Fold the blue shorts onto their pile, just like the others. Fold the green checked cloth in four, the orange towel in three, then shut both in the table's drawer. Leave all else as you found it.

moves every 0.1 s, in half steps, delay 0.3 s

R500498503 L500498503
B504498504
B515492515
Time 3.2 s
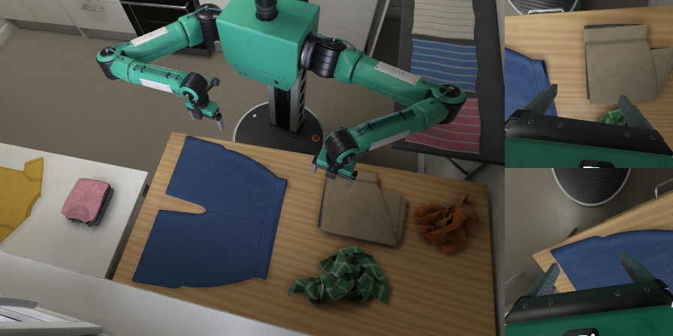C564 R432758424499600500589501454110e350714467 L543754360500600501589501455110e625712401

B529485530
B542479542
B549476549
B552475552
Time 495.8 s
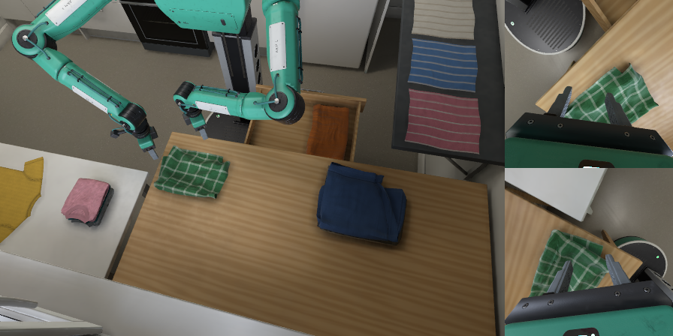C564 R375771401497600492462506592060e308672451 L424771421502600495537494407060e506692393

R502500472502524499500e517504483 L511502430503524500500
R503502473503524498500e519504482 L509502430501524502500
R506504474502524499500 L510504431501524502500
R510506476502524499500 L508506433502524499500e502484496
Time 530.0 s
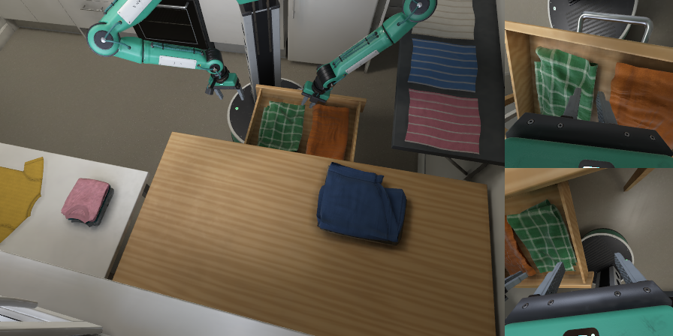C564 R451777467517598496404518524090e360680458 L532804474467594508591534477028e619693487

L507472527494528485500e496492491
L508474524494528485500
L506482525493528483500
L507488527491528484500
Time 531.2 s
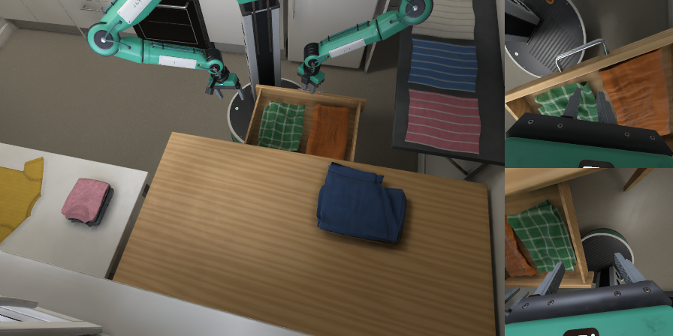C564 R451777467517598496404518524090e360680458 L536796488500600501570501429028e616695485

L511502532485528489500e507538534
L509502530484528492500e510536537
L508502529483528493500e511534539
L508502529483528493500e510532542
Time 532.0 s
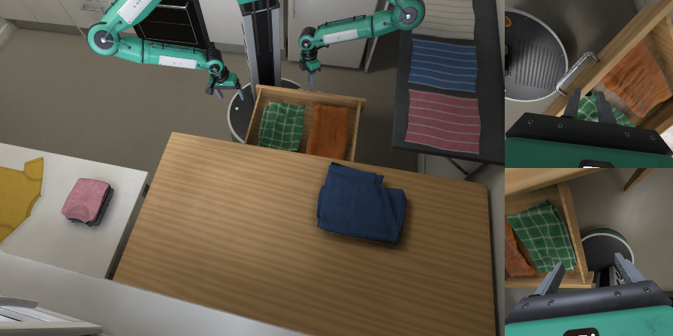C564 R451777467517598496404518524090e360680458 L539797500510597476534474410028e618708497

L506508523482528498500e519516550
L505512521482528498500e520514552
L504516519482528498500e521510554
L504518519483528500500e521508554
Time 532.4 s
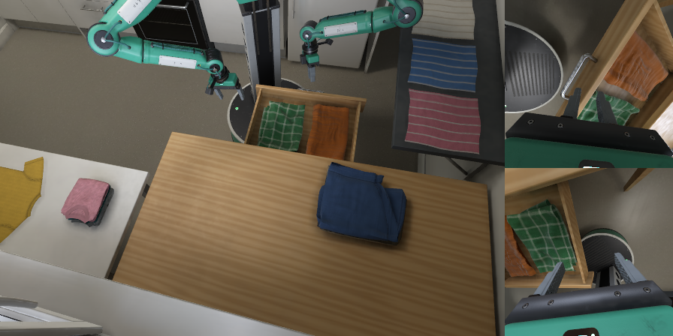C564 R451777467517598496404518524090e360680458 L540797505507592461515461409028e621714508

L506522518481528501500e522504555
L506528518480526502500e519506558
L504534516476524505500e514508557
L501540512477520506500e507514554
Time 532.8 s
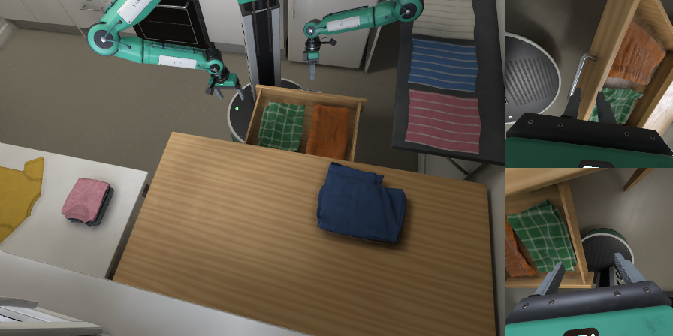C564 R451777467517598496404518524090e360680458 L541800509498586449496449414028e625716519

L500544503479512505500e497522551
L498538497485504503500e491522539
L498528494490502503500e488518518
L498516494e491510501
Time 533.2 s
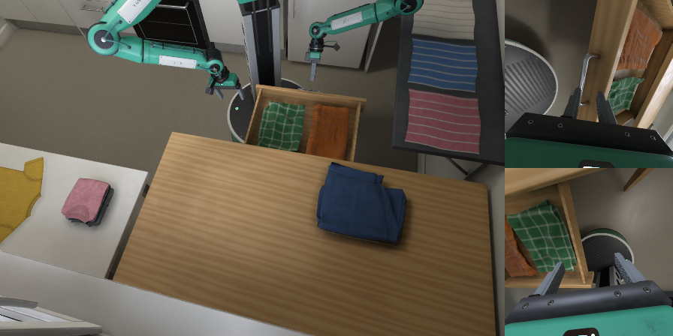C564 R451777467517598496404518524090e360680458 L542808512486577437483436425028e628719531

hold
hold
L501500502
hold
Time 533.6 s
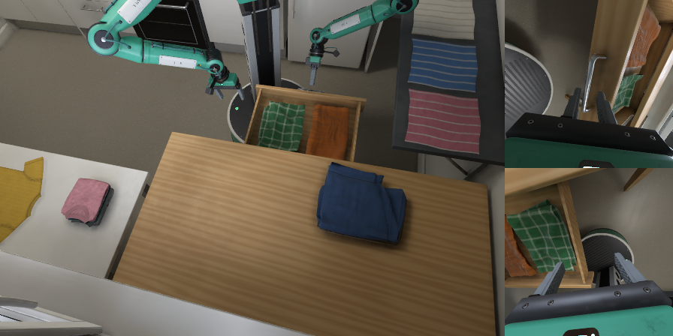C564 R451777467517598496404518524090e360680458 L541814511483571432483430431028e626722536

L498504497
L496514488498498501500
L494522482
L493524480
L493522480
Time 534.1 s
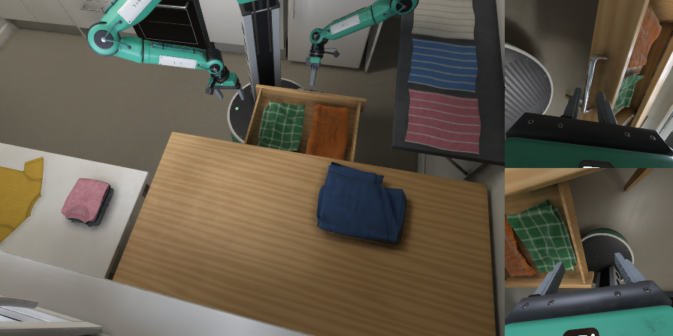C564 R451777467517598496404518524090e360680458 L541815510484571432483430431028e625723535

L496524481
L497518485
L498508494
hold
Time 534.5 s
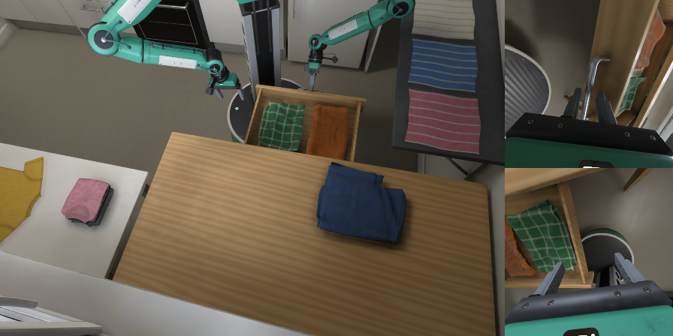C564 R451777467517598496404518524090e360680458 L540820506484571431484429431028e623725534

hold
hold
hold
L503500500
hold
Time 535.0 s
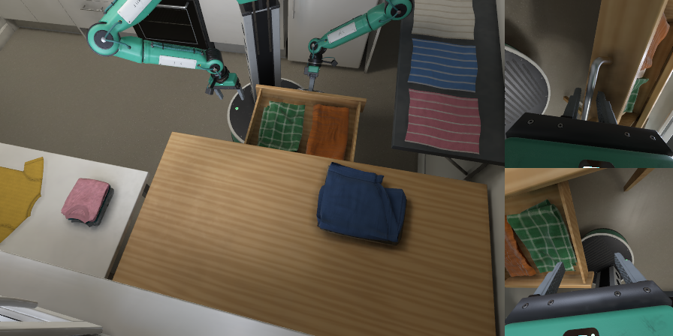C564 R451777467517598496404518524090e360680458 L540822504484571431484429431028e621726533

hold
hold
L500498503500500500472
hold
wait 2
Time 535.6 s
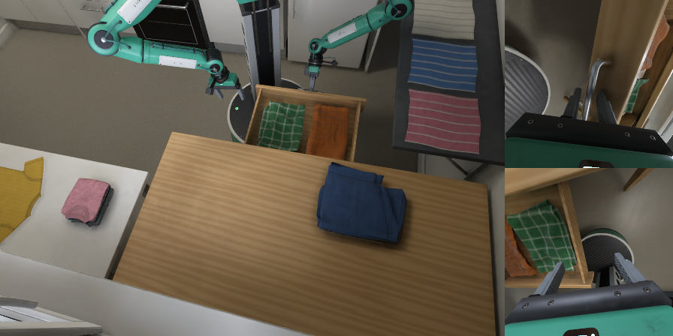C564 R451777467517598496404518524090e360680458 L540822504484571431484429431028e621726533

hold
L499500498
L496500491
L493500480
L491500467
L488498457
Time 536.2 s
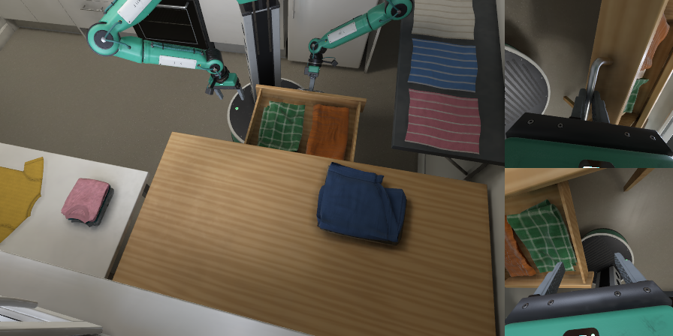C564 R451777467517598496404518524090e360680458 L540822504484571431484429431012e621726533

L487498451
L485498449
L485498452
L486498453
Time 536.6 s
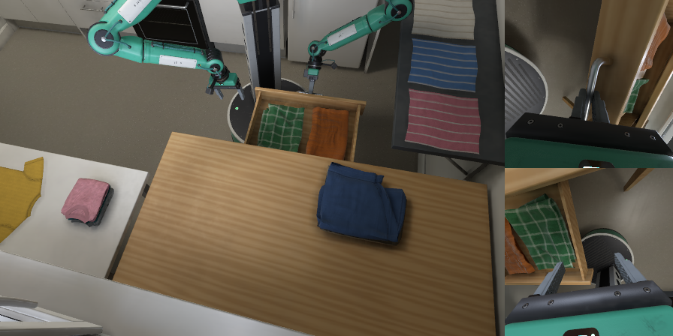C564 R451777467517598496404518524090e360680458 L539822499484571432484430431012e621726531

L485498452
L487498451
L487498451
L485498452
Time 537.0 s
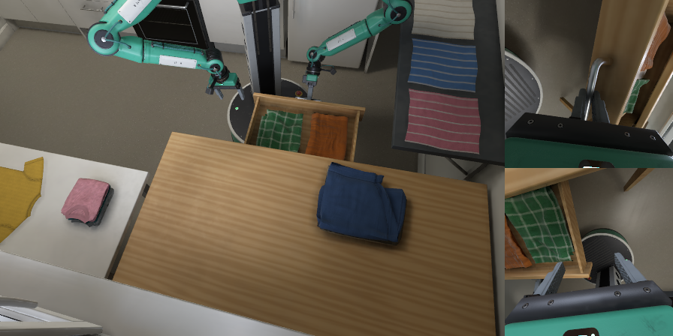C564 R451777467517598496404518524090e360680458 L537822490484571432484430430012e619726527

L485498452
L485498452
L485498452
L485498452
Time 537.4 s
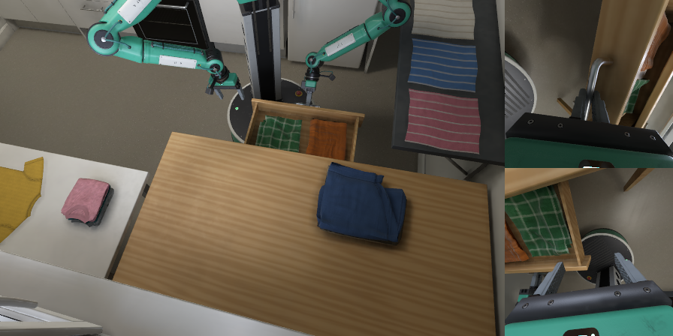C564 R451777467517598496404518524090e360680458 L535822482484572432484430430012e617726523

L485498452
L485498452
L485498452
L485498452
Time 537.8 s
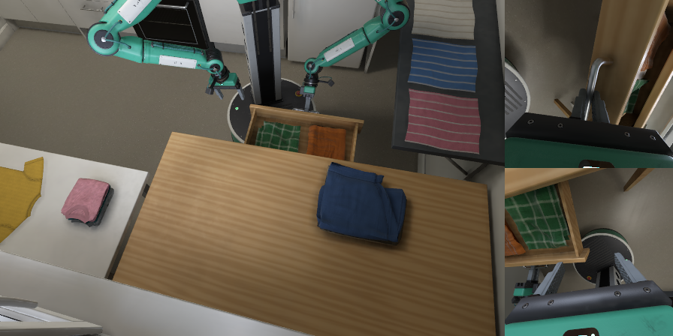C564 R451777467517598496404518524090e360680458 L533822473484572432484430430012e615727519

L485496452
L485496452
L485496452
L485496452
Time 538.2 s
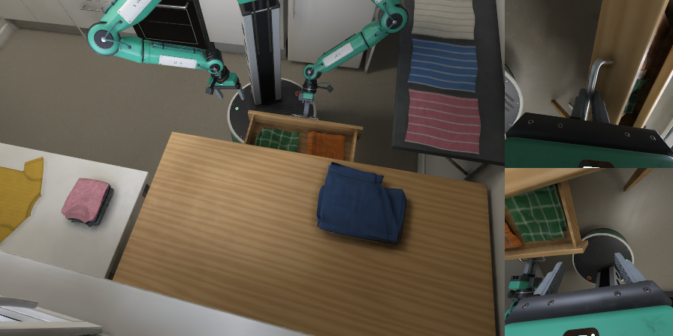C564 R451777467517598496404518524090e360680458 L531822465484572432484430430012e613727515

L485496452
L486496453
L486496453
L485496452
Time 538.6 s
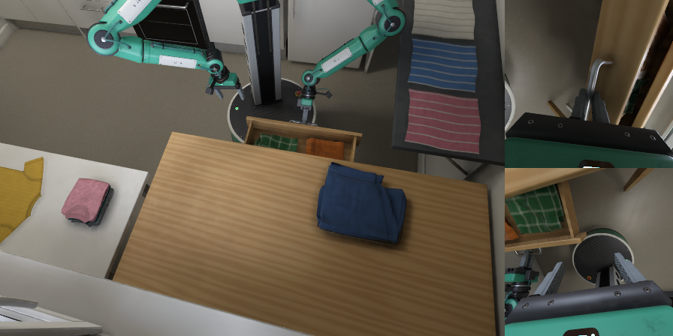C564 R451777467517598496404518524090e360680458 L529822457484572432484430430012e610727511

L485496452
L485496452
L485496452
L486496453
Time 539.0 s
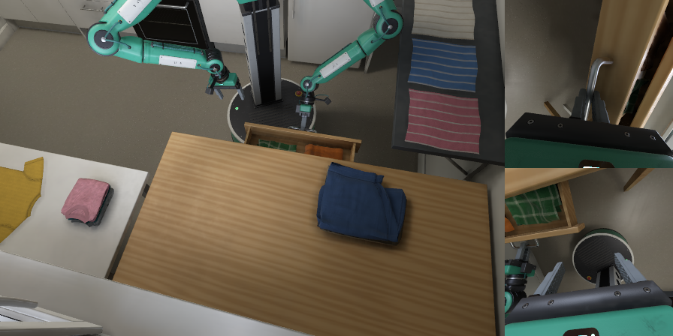C564 R451777467517598496404518524090e360680458 L527823448484572432484430430012e607727506

L486496453
L486496453
L485496452
L486494453
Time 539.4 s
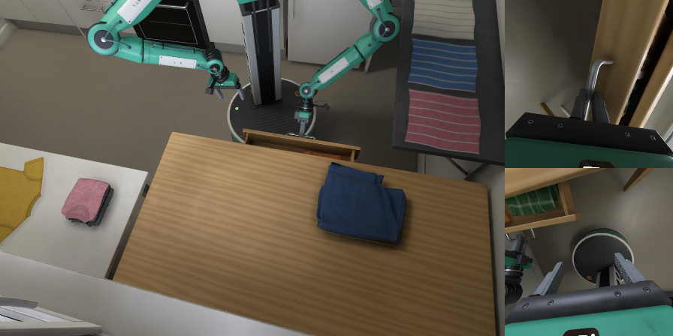C564 R451777467517598496404518524090e360680458 L525823440484572432484430430012e603726502

L485494454
L485494454
L487494458
L488494467
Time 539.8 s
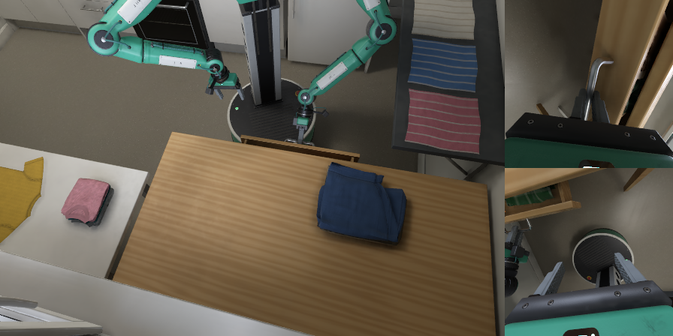C564 R451777467517598496404518524090e360680458 L523823432484572432484430430012e599726498

L491494474
L492494481
hold
hold
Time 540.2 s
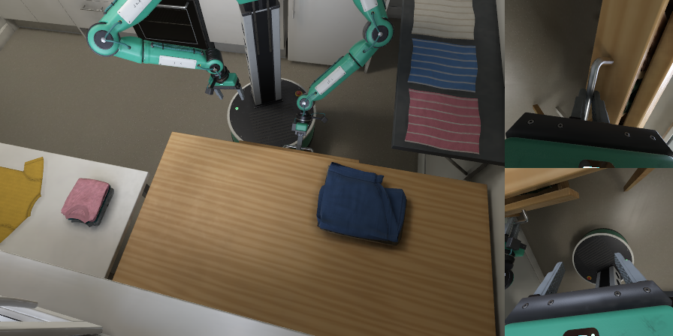C564 R451777467517598496404518524090e360680458 L521823425484572432484430430012e595726495

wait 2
L494494492
L493494487
L492494486496502498500
L492494486
L492494486
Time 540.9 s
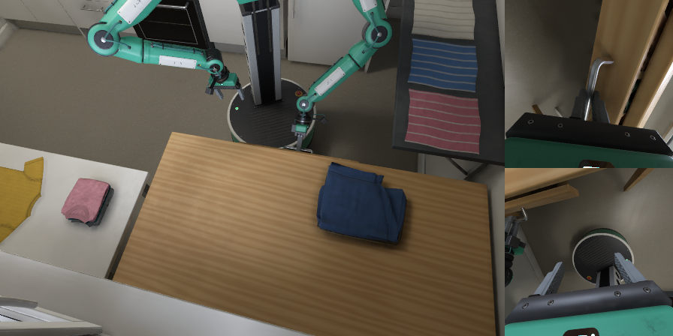C564 R451777467517598496404518524090e360680458 L521823424484571432484430430012e595725494

L493494483
L493494483
L493494483
L493494483
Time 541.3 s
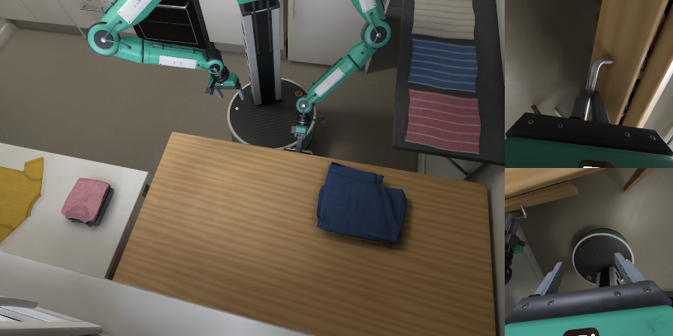C564 R451777467517598496404518524090e360680458 L520823422484571432484430431012e594726493

L493494483
L493494483
L493494483
L493494483
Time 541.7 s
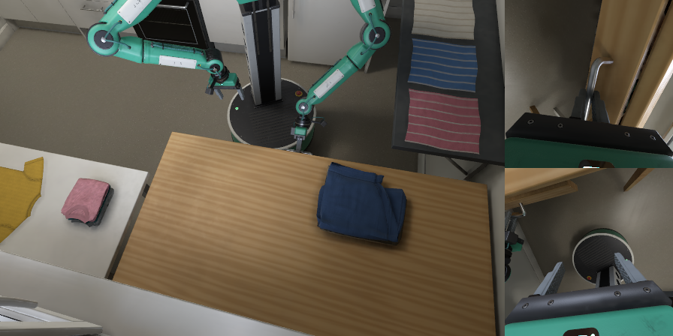C564 R451777467517598496404518524090e360680458 L520823420484571432484430431012e592725492

L492494486
L492494486
L493492483
L493492483
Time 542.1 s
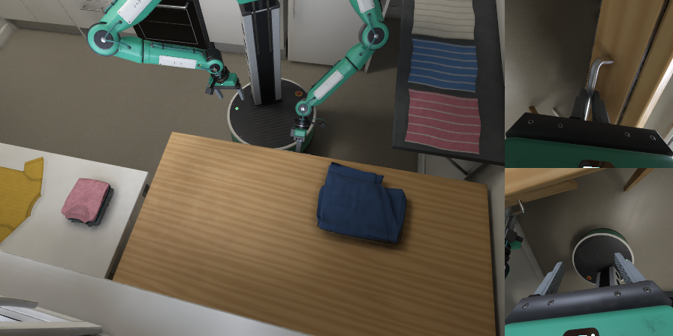C564 R451777467517598496404518524090e360680458 L519823418484571432484430431012e591725492

L493492483
L493492483
L492492481
L500498500500500500500
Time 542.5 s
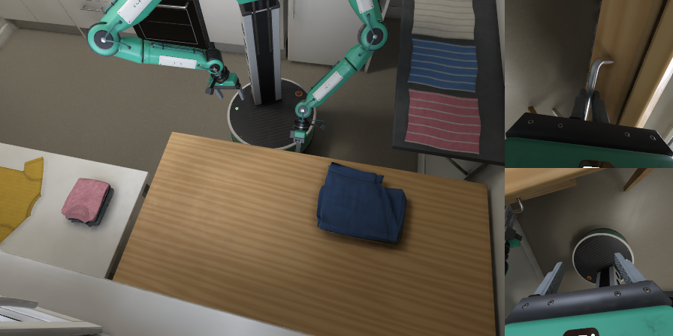C564 R451777467517598496404518524090e360680458 L519823416484571432484430431012e590725491

L498496501497500500500
hold
hold
hold
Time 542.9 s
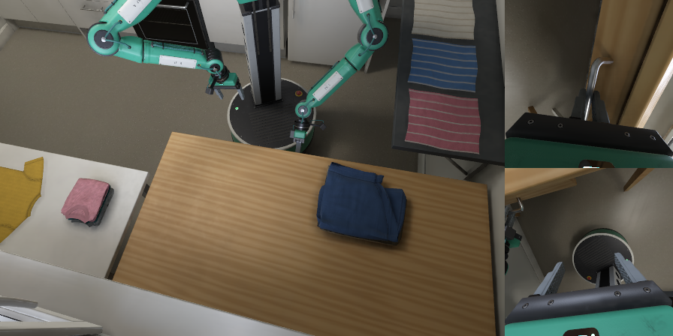C564 R451777467517598496404518524090e360680458 L519823416484571432484430430012e590725491

hold
L497494500497502500519
hold
L498496501
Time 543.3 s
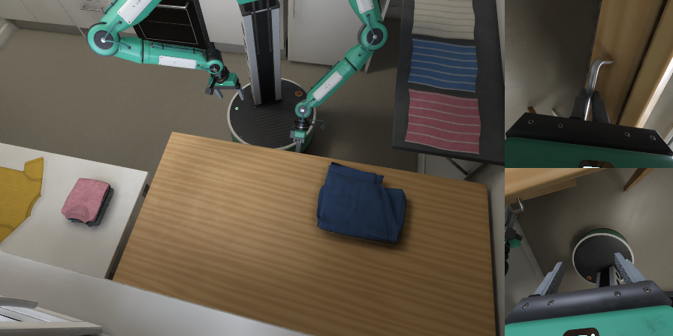C564 R451777467517598496404518524090e360680458 L519823416484571431484430431012e590725491

hold
hold
hold
hold
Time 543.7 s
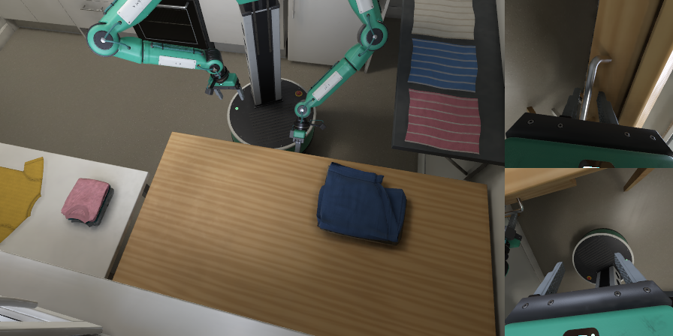C564 R451777467517598496405518524090e360680458 L518822416484570431483429432031e590725491

hold
L504492509
L507484517
L511476526
L511472532501500502500
L511468536
L510464537
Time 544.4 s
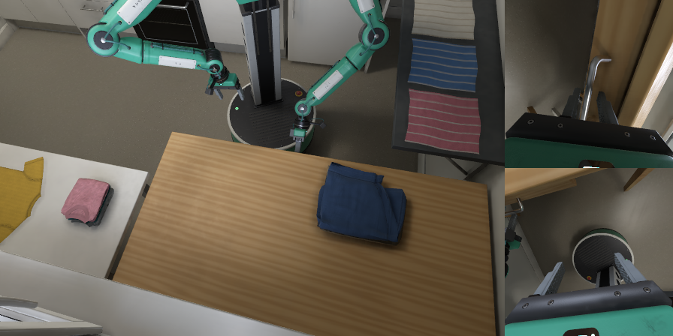C564 R451777467517598496405518524090e360680458 L519821418484570431483429432031e592725492

L511462539502500499500
L510460537e533478501
L508460536
L509462533
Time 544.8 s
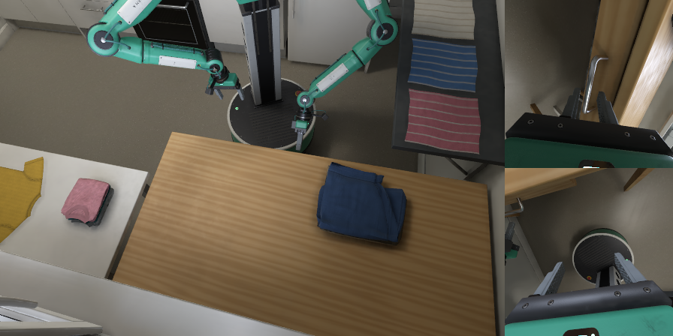C564 R451777467517598496404518524090e360680458 L521814424484571431484429431031e600723494

L506476523502502499500
hold
L501498502500500500500
hold
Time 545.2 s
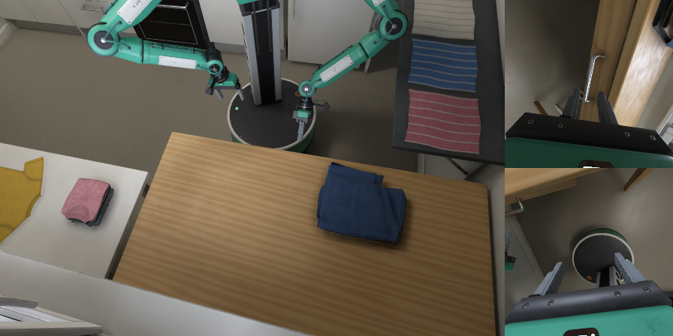C564 R451777467517598496404518524090e360680458 L523806432484571432483430431031e607719496

L501496504501500502540
L504478519504500499540
L510458535509500499540
L510448542509500499540
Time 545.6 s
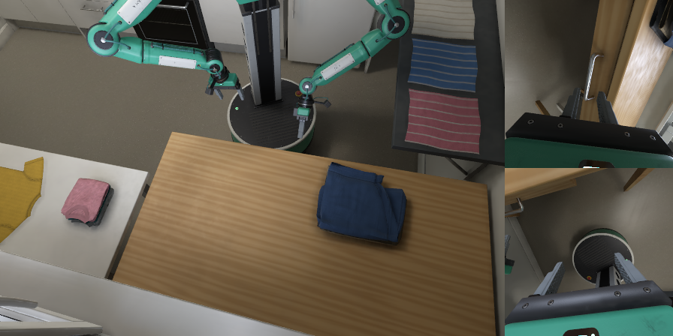C564 R451777467517598496404518524090e360680458 L523805433484572432483430430031e607718496

L512448543509498499539
L510450545510498497500e526468496
L512450543510500497500e525466494
L508454539509500499500e522470496
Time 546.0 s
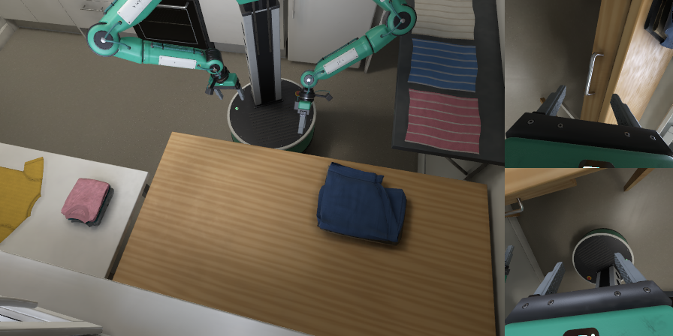C564 R451777467517598496404518524090e360680458 L524798438484575436482434427092e612714496

L508460536509500499500
L506468525506500498500
L506478518503500498500
L503490510
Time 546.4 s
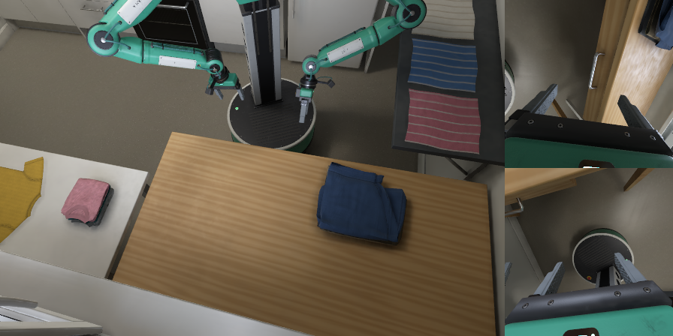C564 R451777467517598496404518524090e360680458 L526788447486580441482440422110e618708496

L501496504
hold
hold
hold
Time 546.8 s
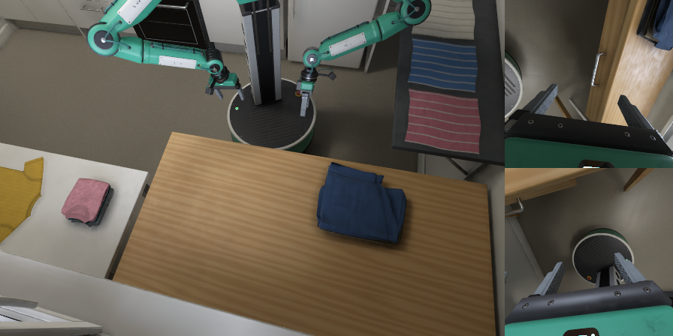C564 R451777467517598496404518524090e360680458 L527783451487582444481442421110e620705496

hold
hold
hold
hold
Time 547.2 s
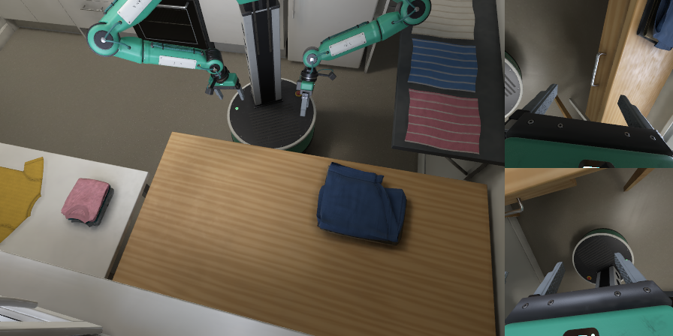C564 R451777467517598496404518524090e360680458 L527783451487582444481442421110e620705496

hold
hold
hold
hold
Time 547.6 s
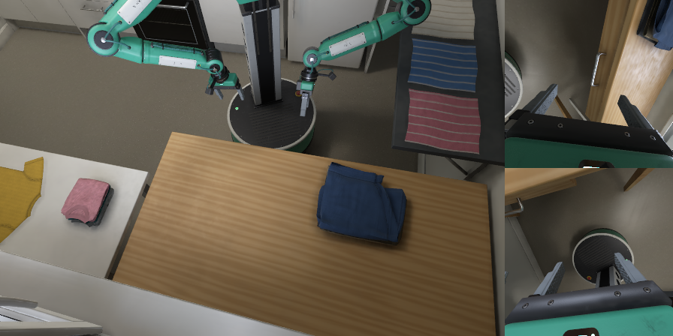C564 R451777467517598496404518524090e360680458 L527783451487582444481442421110e620705496

done
